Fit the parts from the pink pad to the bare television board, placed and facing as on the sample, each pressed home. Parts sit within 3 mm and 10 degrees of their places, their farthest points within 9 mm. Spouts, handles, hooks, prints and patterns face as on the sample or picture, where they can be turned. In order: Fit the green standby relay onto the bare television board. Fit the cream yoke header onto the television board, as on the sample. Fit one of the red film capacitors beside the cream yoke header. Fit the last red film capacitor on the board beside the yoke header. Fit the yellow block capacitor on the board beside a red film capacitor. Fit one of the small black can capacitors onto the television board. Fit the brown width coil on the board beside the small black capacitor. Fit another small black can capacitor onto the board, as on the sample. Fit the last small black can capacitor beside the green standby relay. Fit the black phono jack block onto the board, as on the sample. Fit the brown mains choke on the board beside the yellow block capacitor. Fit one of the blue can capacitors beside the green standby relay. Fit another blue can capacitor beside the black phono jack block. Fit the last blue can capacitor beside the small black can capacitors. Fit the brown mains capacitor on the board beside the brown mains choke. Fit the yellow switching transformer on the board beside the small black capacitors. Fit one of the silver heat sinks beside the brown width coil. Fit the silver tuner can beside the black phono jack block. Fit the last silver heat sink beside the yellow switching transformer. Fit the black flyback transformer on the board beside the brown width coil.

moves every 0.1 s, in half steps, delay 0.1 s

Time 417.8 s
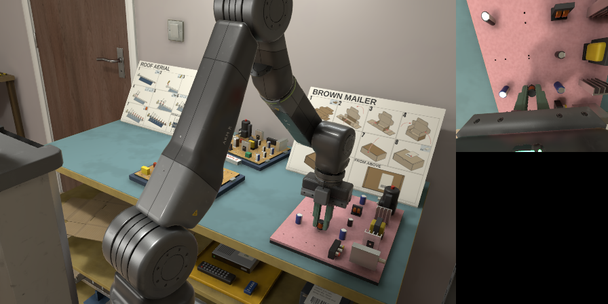C524 R563632442500600500584500446015e510504412

R451442543500474500500
R431468561500468500500
R417488572500464500500
R414496575500462500500
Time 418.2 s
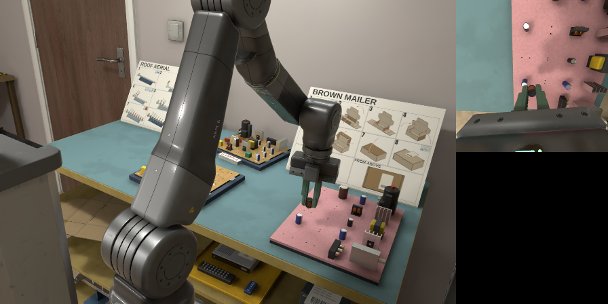C524 R554621451500600500592500461015e500500409

R414498575501462502500
R416500574501462502500
R414500575503464501500
R414500575503464501500
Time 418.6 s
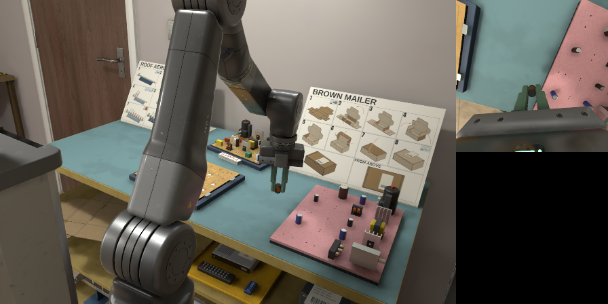C524 R534621469500600499600500492015e490500416

R414498575501462502500
R416498574500462500500
R416500574500464500500
R416500574501464502500
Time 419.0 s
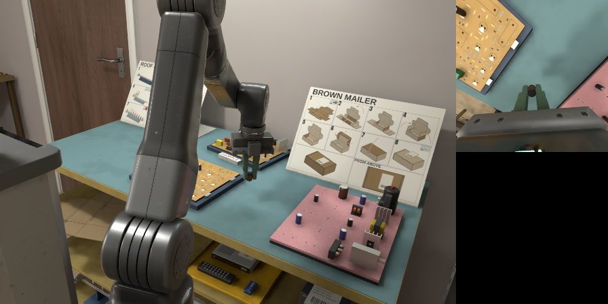C524 R515621486501600500598499519015e482503424

R417498576501462502500
R417498576501462502500
R416498574501462502500
R416500574503464501500
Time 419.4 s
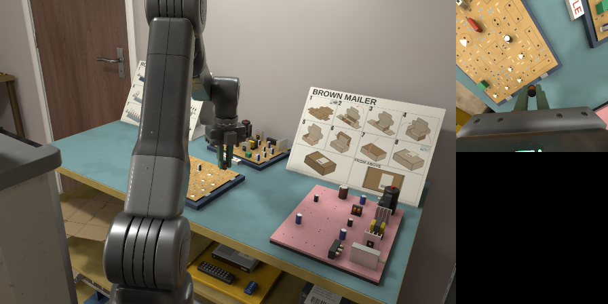C524 R498621502500600499589500546015e475507432

R415502573502464499500
R418508571500462500500
R430512562501462502500
R444514551501466502500
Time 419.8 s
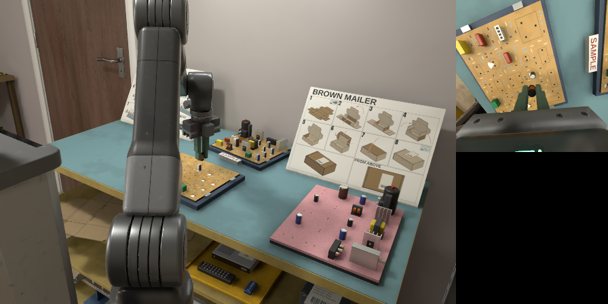C524 R482622516501600499575500566015e468513440

R463510531501474502500
R481504516500484500500
R495500503502492499500
hold
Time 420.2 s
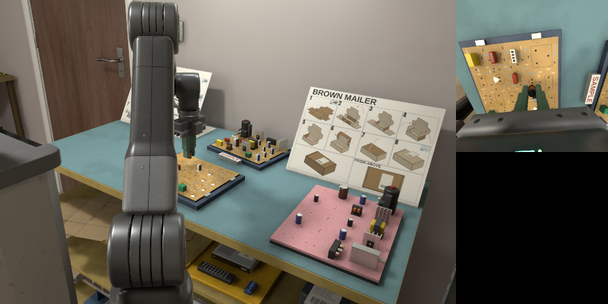C524 R473624524500600499561500579015e464518445

R501498497
hold
hold
R501506497
R501514497
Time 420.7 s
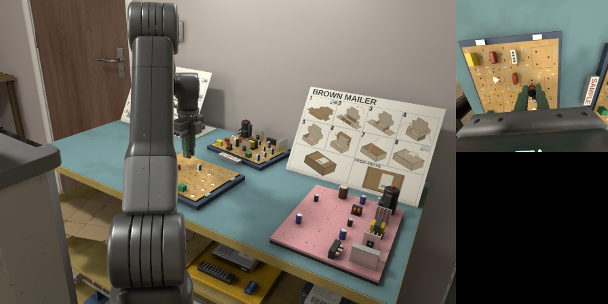C524 R473625524500600500560500580015e464518446

R499522498
R499524498
R501520497
R501514497501500502500
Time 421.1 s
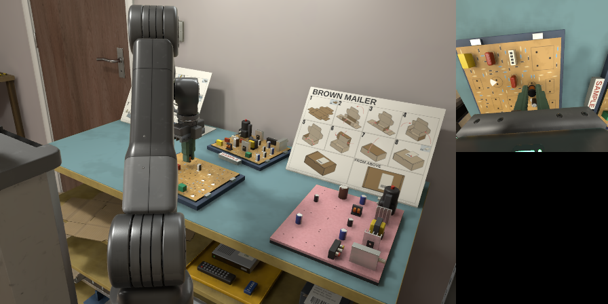C524 R473630524500600500560500580015e464520448

R501510497
R501512497
R501514497
R499520498
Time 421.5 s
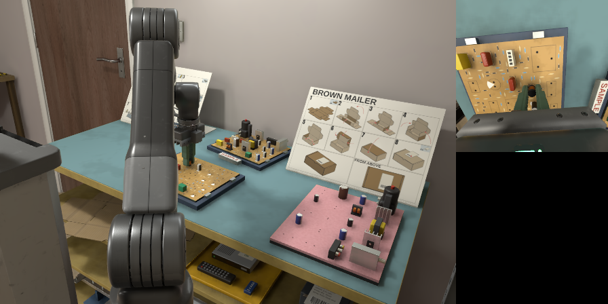C524 R473632524500600500560500580015e464521448

R499524498
R499534498
R499538498
hold
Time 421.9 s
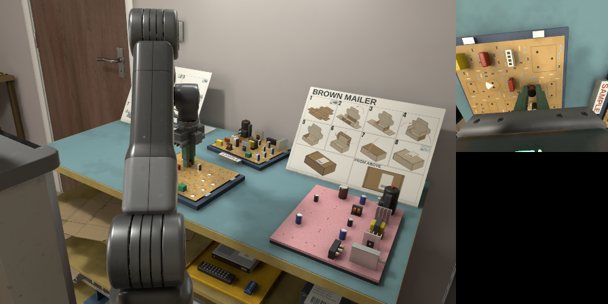C524 R473633524500600501560499580015e464521449

R501530497
R501520497
hold
R499518498
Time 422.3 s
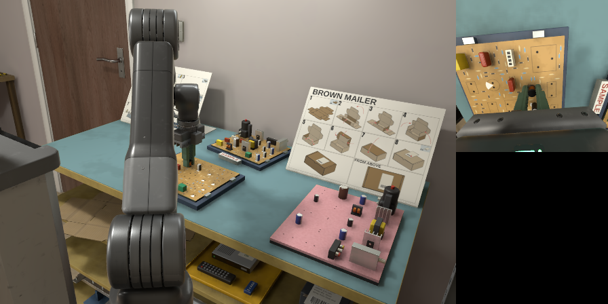C524 R473633524500600501560499580015e464521449

hold
hold
R499508498
R499498498
R499496498
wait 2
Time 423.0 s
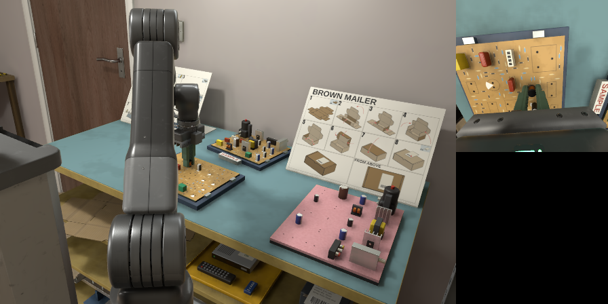C524 R473633524500600501560499580015e464521448

R501496497498500501512
hold
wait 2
R504492495
R510480490
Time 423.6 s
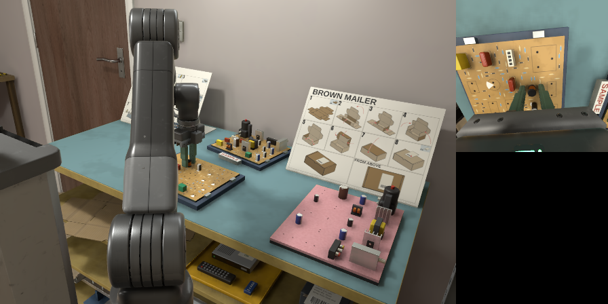C524 R473632524500600500560500580027e464521448

R527464479
R551446464
R570448450500500500503
R581466441
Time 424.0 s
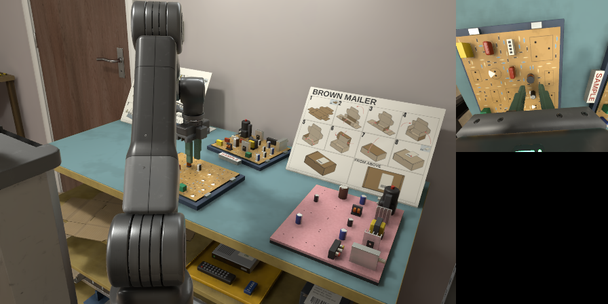C524 R480624519500600500560500580027e469514441

R587486438
R589494439
R588498437500498500500
R590498436
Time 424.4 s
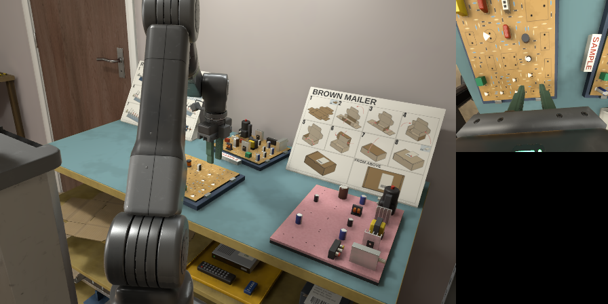C524 R499621507500600500560500580030e477508433

R590498436502498499500
R590498436499498498500
R588498437499496498500
R588500437
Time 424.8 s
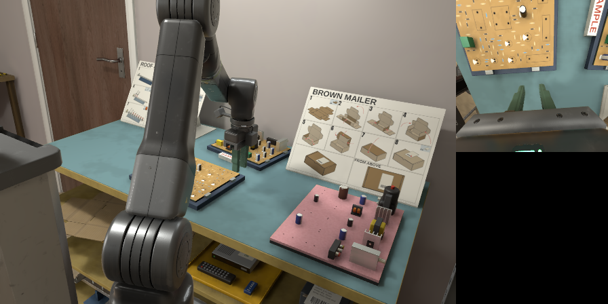C524 R518621493500600500558500581030e486505427

R588500437500498500500
R588498437500498500500
R589498439
R589498439499496498500
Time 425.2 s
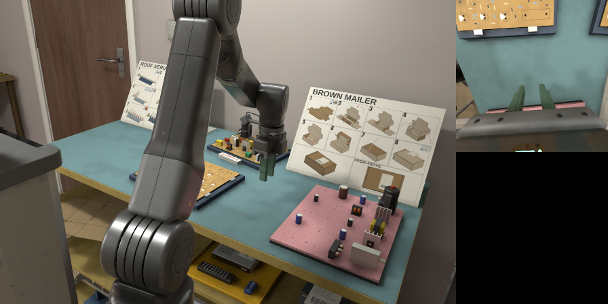C524 R535621482499600500557500582030e493504423

R588500437
R588498437
R589498439500498500500
R589500439
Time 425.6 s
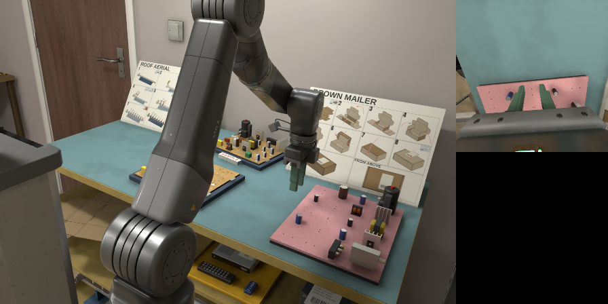C524 R554621469500600500555500583030e502505419

R587504438
R587506438
R578510443
R565512453
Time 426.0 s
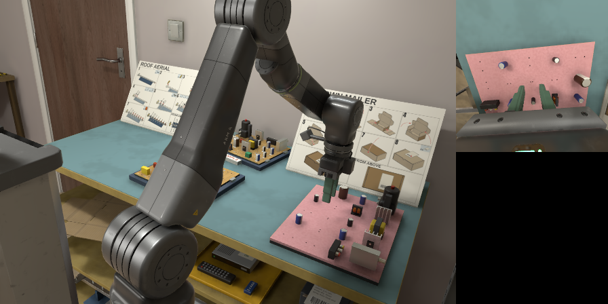C524 R573622456499600500555501584030e512507415

R545512467
R527506482
R511504491
hold
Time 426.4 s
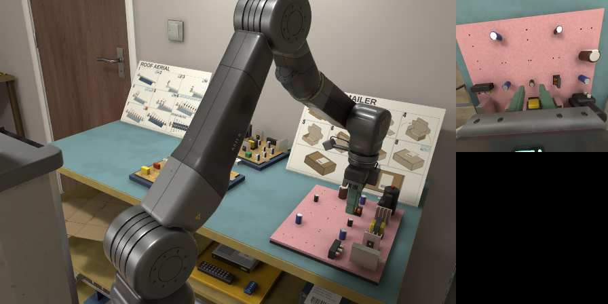C524 R584624449499600500555500584030e519510414

hold
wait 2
R497498499
R494498501
hold
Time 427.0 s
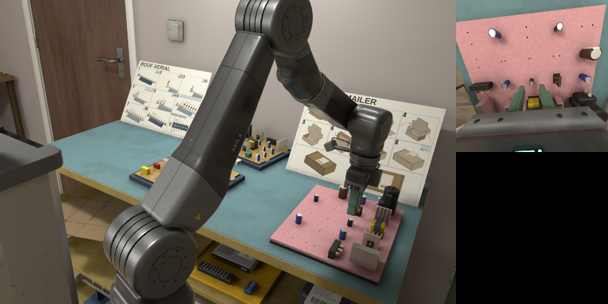C524 R584625448499600500555500584030e519510414

hold
hold
R499504498
R497512499
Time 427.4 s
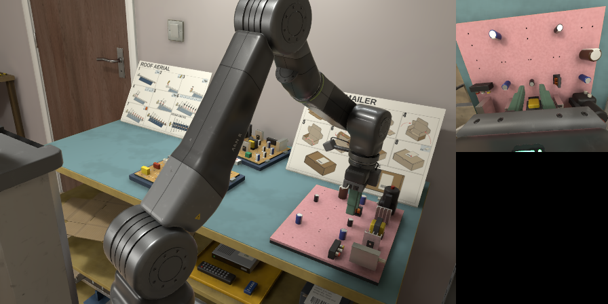C524 R584625449499600500555500584030e519510414

R497528499502498499500
R497538499
R499536498
R499528498
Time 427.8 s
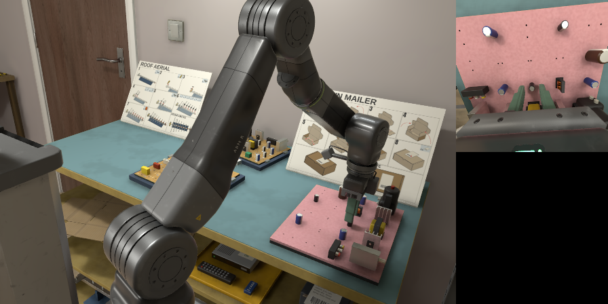C524 R584632449500600500554500584030e522512416

R497518499
R497512499
hold
hold
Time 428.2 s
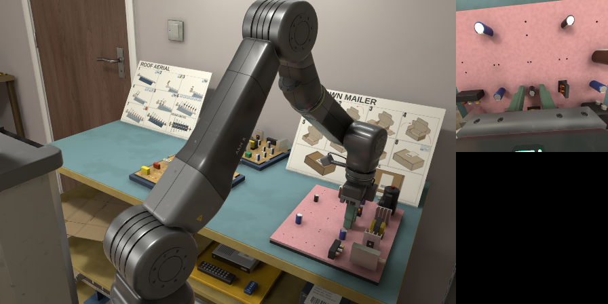C524 R584635449500600501554500584030e523514417

R499498498500500500493
hold
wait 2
R497498499499500498493
hold
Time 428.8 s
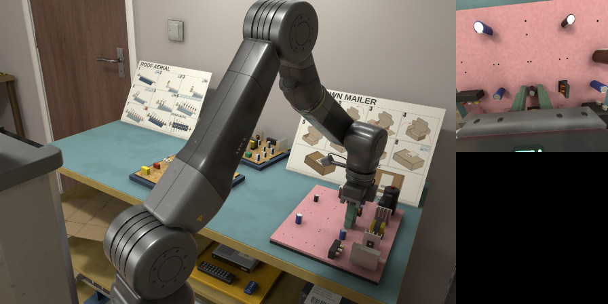C524 R584635448500600500554500584016e523514417

R497498499500500500493
hold
R500498500500500500495
hold
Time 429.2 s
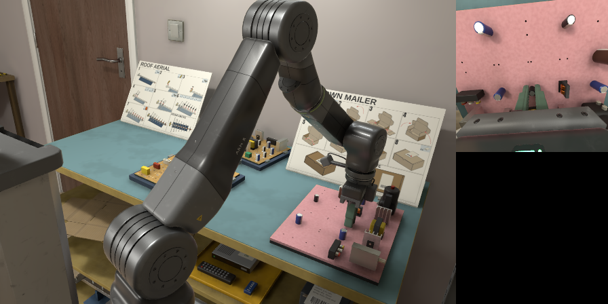C524 R584635448500600500554500584012e523514417

hold
R497500499
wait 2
R497486499
R496472500500502500500
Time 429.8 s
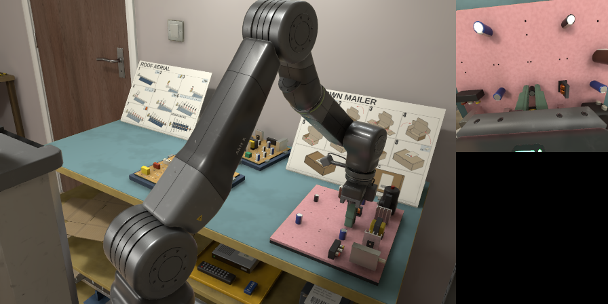C524 R584634449500600500554500584012e522513417

R490448503500508500500
R480432509500516500500
R458440522500524500500
R436464533500532500500
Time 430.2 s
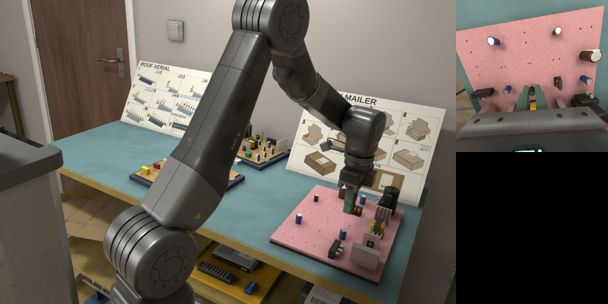C524 R581624450500600500561500579012e518509414

R420486542500536500500
R415496545500538500500
R413498546500538500500
R413498546501538502500
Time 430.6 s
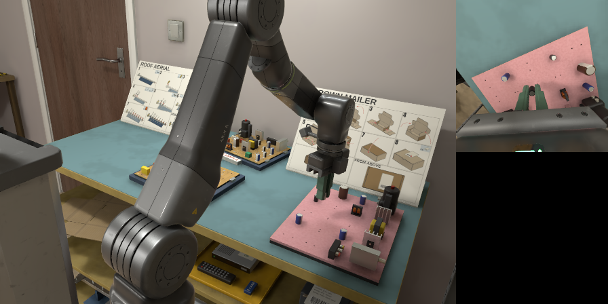C524 R562621460501600500582500558012e505504416

R413498546501538502500
R413500546500538500500
R413498546500538500500
R413498546501538502500
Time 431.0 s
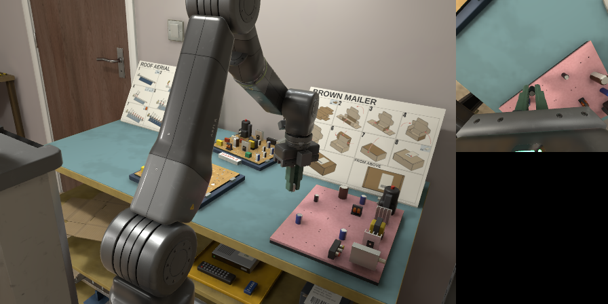C524 R546621469501600500593500536012e498503417

R413498546501538502500
R415500545500538500500
R415500545500536500500
R415500545501536502500
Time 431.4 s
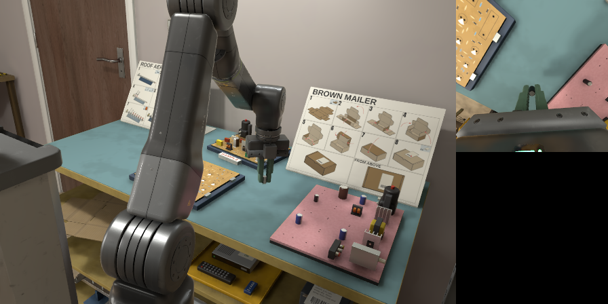C524 R526621481501600499600499506012e488502421

R413498546501538502500
R413498546500538500500
R413498546500538500500
R415500545501538502500
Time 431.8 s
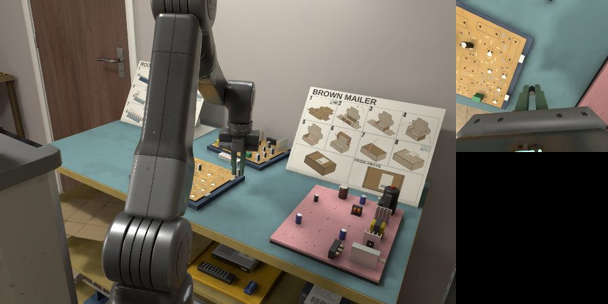C524 R507621491501600499598499478012e479503425

R417504544503538501500
R422508541502538499500
R434512534500538500500
R450512525501536502500
